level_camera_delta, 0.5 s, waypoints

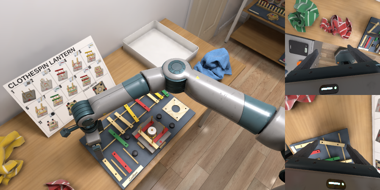R -176 845 314, 0 100 -1, -36 1 93, 125. L -271 595 -50, 0 100 0, 37 0 93, 128. Base. Camera 898, 2 83 56, 100 -3 0

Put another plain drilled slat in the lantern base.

R501517499500500500500 L500500500500500500500 B500500500
